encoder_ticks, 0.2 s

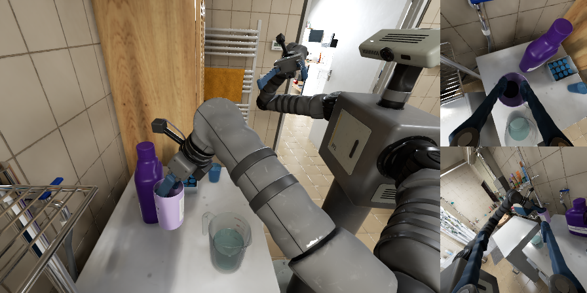R joints 68 44 -13 142 -108 81 27, 342 -54 499, 35 91 -20, 84 -40 -37, 124. L joints 86 51 -65 102 -134 99 -5, 637 235 273, 50 -21 -84, -39 -92 0, 31. Camera 499 613 627, 3 -86 -50, -100 -6 5
2821,2544,1894,3668,816,2969,2354,124,3021,2625,1310,3207,527,3177,1996,31

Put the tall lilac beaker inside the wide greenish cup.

2823,2545,1894,3668,815,2970,2356,124,3016,2705,1333,3365,547,3216,2060,36
